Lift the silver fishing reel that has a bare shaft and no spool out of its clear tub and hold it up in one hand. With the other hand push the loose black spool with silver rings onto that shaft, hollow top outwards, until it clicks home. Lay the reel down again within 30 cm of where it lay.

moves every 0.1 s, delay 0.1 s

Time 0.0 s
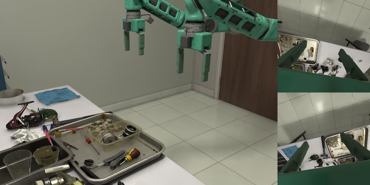C520 R493566554500600500557500418104e575538583 L543569471500600500557500418104e632534488

hold
B502496500
B507486500
B513472500
B519460500
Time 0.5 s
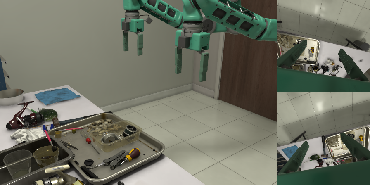C520 R488566557500600500557500418104e570539586 L538569474500600500557500418104e626534491

B523452500
B525448500
B525449500
B523453500
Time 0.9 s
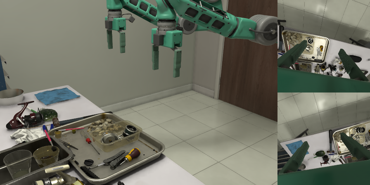C520 R466566570500600500557500418104e549538598 L516569486500600500557500418104e605534503

B519462500
B513474500
B505488500
hold
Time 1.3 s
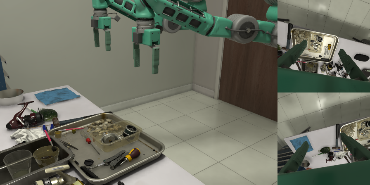C520 R453565576500600500557500418104e537538605 L504568493500600500557500418104e593534510

hold
hold
hold
hold
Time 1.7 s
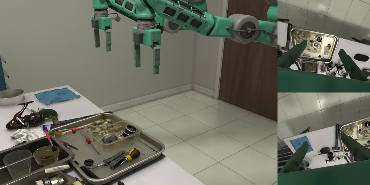C520 R454566576500600500557500418104e537538604 L505568492500600500557500418104e594534510

hold
hold
R500502498500499500500 L499502500500501501460
R500504496500497500500 L499505499499503501460
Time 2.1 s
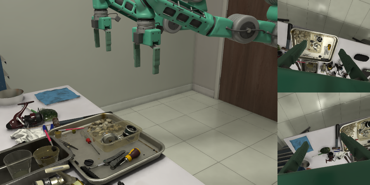C520 R454566576500600500558500418104e537539604 L505569493499600500557500418104e594534510

R500507492501494501500 L499511498499506502460
R499510488501492501500 L497515498498509504500
R499515483501490501500 L496521497498512505460
R499519480501487502500 L495524497497515506465
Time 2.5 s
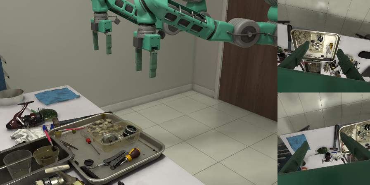C520 R454570571499600501566502425104e536542603 L504575492494600498546501411079e596539510

R499521477501485502500 L495527497497516506500
R499522476501484502500 L495528497497516507500
R499522475502483502500 L494529497497517507500
R499522476502484502500 L494527497497517507500
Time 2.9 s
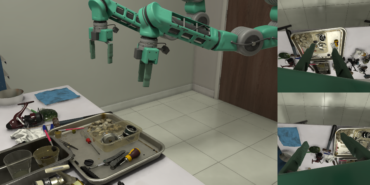C520 R453580561496600503582505443104e536548599 L501587490484599496523500403053e601548511

R498522475501484503500 L494527497497517507500
R498522475501484503500 L494528497497517507500e515512502
R499522475501483502500e500505496 L494530498497517507500e514511502
R499522475501483502500e500503492 L494531498497516507500e512511501
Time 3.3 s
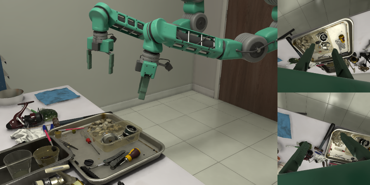C520 R453589550492600504593509464104e536551596 L499599489474596497498496400053e606553512

R499522475501484502500 L492535497497516507500
R499522475502484502500 L490539497497515507500
R498520476501485502500 L488538498497512505500
R498519478501486502500 L488535500498508503500
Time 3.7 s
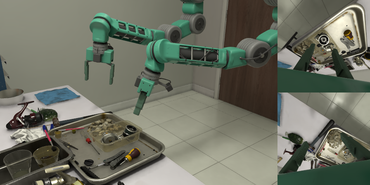C520 R452598540488599504598512488104e535553592 L495615488465594500477491403053e609558511

R499516483501488502500 L490527501499504502500
R500513485501491502500 L493519500
R500509490500494501500 L496509500
R499505494500496500500 L498503500
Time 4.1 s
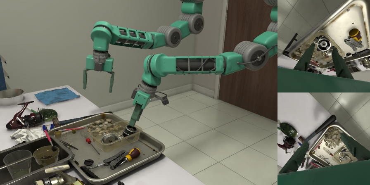C520 R452604533485599503599515502104e534554590 L492623488464593500474490404053e606560511

R499502498500498500500 L499500500
hold
hold
hold
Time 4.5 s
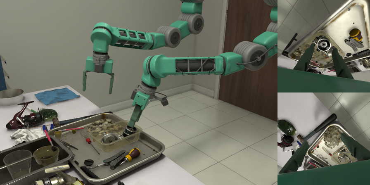C520 R452605533485599503599515504104e534554589 L492624488464593500474490404053e606560511

R500500500 L498504500
L496509500501500501500
L495513500
L494514500
L494513500
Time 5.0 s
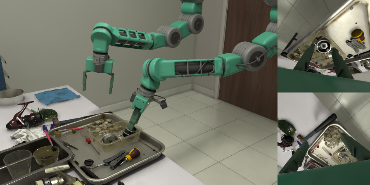C520 R452605533485599503599515503104e534554589 L490628488463593501474491404053e604561510

L496510500
L498505500
hold
hold
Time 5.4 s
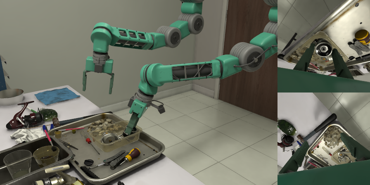C520 R452605533485599503599515503104e534554589 L488631488463593501474491404053e603561510

L500500500500500500460
L500500500500500500460
L500500500500500500460
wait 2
L500500500500500500460
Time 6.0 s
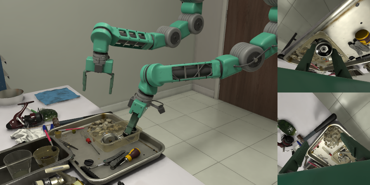C520 R452605533485599503599515503104e534554589 L488631488463593501474491404047e603561510

L500500500500500500490
L500500500500500500490
L500500500500500500490
hold
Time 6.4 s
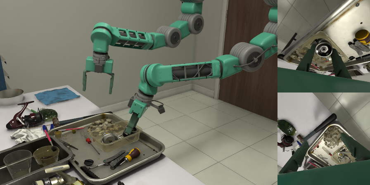C520 R452605533485599503599515503104e534554589 L488631488463593501474491404046e603561510

hold
hold
hold
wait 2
L500496500
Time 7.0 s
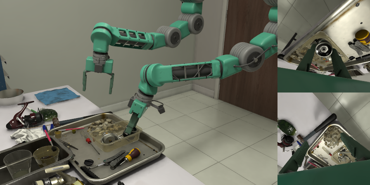C520 R452605533485599503599515503104e534554589 L488631488463593501474491404046e603561510

L500491500
L500483500
L501476499
L504467494501500499500
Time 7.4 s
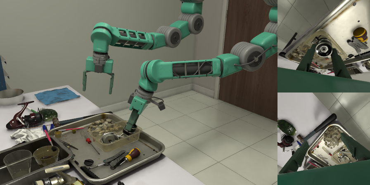C520 R452605533485599503599514503104e534554589 L488625488463593501474490404046e604560510

R500500499 L509462487503499497500
R502501496500499500500 L516463476507498495500e497486490
R505502491500498501500e501498499 L521467467509498493500e494482485
R510504483500496501500e503503495 L524470463510498492500
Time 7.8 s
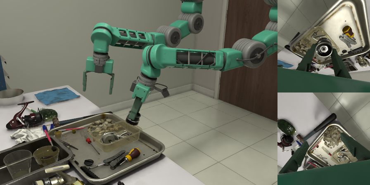C520 R452605531485599503599515505104e535553589 L494609479468595508476500403046e603555507

R515507475501494501500e504504492 L524472463511498492500e494492488
R521508466501492501500 L524472464511498492500
R525509460501491501500 L522473465510498492500
R526510456501490501500e503501491 L519475470508498493500e491473480
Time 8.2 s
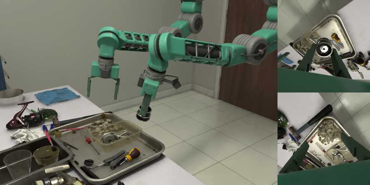C520 R461608518483599503597516516104e536554584 L504598464478595521480517404046e599549498

R527511454501489501500e504496480 L516481476506498495500e496482490
R527513455501489501500 L511488484504499497500
R526515457501490501500e502499488 L506494490503500497500e496490492
R521518463500492501500e502497480 L502495496
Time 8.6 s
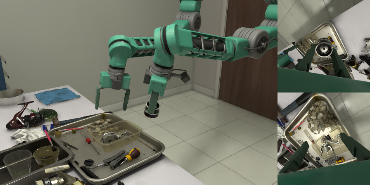C520 R472614499481598501594517531104e538553575 L509592457483595528483525405046e597543493

R515521470500494501500
R508520482500497500500
R503517491
R500510496
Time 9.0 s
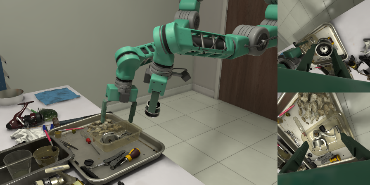C520 R476622489481598501592518536104e537551569 L509591457484595528483525405046e597542493

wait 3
R500500500
hold
hold
R498504501499500499500
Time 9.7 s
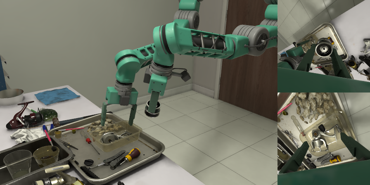C520 R476623489481598501592518536104e537552569 L509591457484595528483525405046e597542493

R496509501498500497500
R494518502497500495500 L500500500
R493523501496500495500
R494525501497500496500
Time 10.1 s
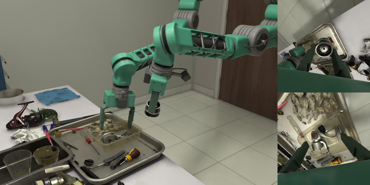C520 R474630490487599497593514535104e535552569 L509591457484595528483525405046e597542493

R496521499
R498516499
R499512500
hold
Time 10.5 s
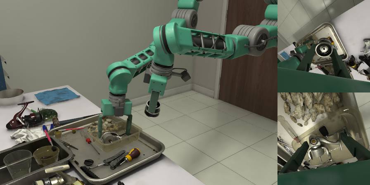C520 R473637490488599496593512535104e533552568 L509591456484595528483525405046e597542493

R499501500
hold
R500500499500500500460
R500500499500500500460
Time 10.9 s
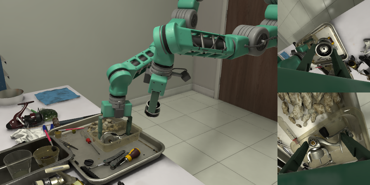C520 R473638490488599495593513535104e533552568 L509591457484595528483525405046e597542493

R500500500500500500460
hold
R500500500500500500460
R500499500500500500490
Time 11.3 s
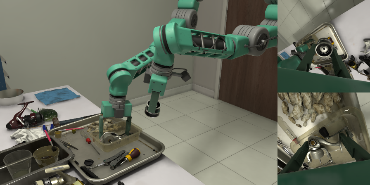C520 R473638490488599496593513535098e533552568 L509591457484595528483525405046e597542493

R500499500500500500490
R500499500500500500490
hold
hold
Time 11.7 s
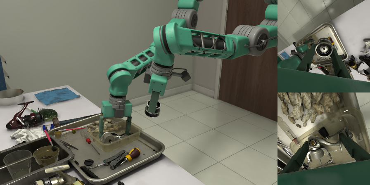C520 R473638490488599496593512535097e533552568 L509591457484595528483525405046e597542493

hold
hold
hold
R500495499498500500500 L499499500
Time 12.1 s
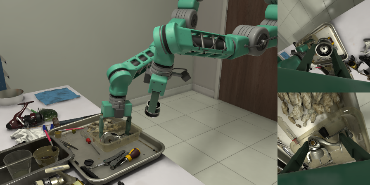C520 R473638490488599496593512535097e533552568 L509591457484595528483525405046e597542493

R500489499496501500500 L498497500501499500500
R500479499494502499500 L496494501502499499500
R501470498491503499500 L494491501502499499500
R503464495487505499500 L491487501502499498500
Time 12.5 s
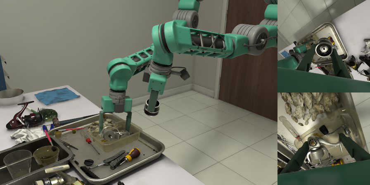C520 R473629489489599487594515531097e535555573 L508589457484594530484527405046e595540491

R507463494485507500500 L490485501503499498500
R510466492484509501500 L487481501504499497500
R511471490484510502500 L486479502504498497500
R512476489484511503500 L483475502505498497500
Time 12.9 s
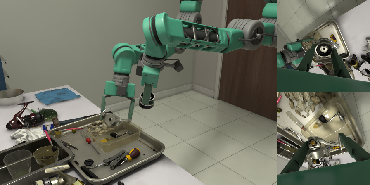C520 R477615486484593467596522515097e542561583 L503581458488593534487533406046e588534488

R513478490484511503500 L483475503505498497500e480481489
R513479490484512503500e520511521 L482473502506498496500e478483488
R512478490485512503500 L482474503506498496500e478483489
R512477490485511504500e517506519 L481474504505498497500e479480490
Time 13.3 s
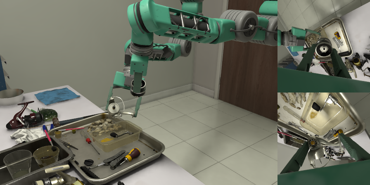C520 R482606482473582450596527493097e550566592 L495571459492590542492541409046e579526483

R513479491484511504500e510503511 L481478506504498497500e481483493
R513478492484511503500e515505518 L483484510504498498500e484488496
R512479492484512503500e509504511 L485491513503499498500e487495500
R511480493486510503500e507501508 L489497513e492499503
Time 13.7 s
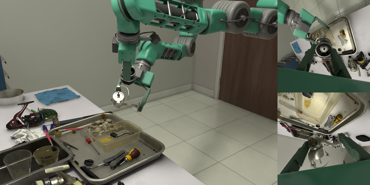C520 R487597478459568439591528470097e557569599 L488564463495588547496547412046e572520481

R510481494488509503500 L491499511500499500500
R507488496491506503500 L494502508
R505492497494504502500 L496503506
R502496498496502501500
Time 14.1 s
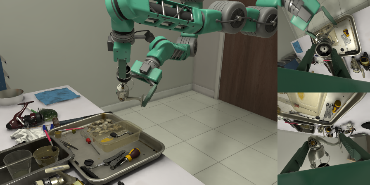C520 R491591476451558435587526458097e560569602 L485564467494588547496547412046e571521483

R500497499 L499499500
hold
L500500500
R500500500500501500500
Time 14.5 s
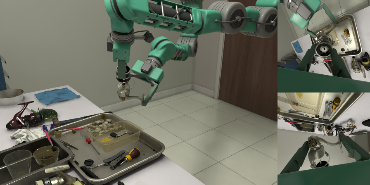C520 R491590476450557434586526457097e560570603 L485564467494588547496547412046e571521483

hold
hold
hold
R499499500 L500500500500502501500
L500500500500503502500
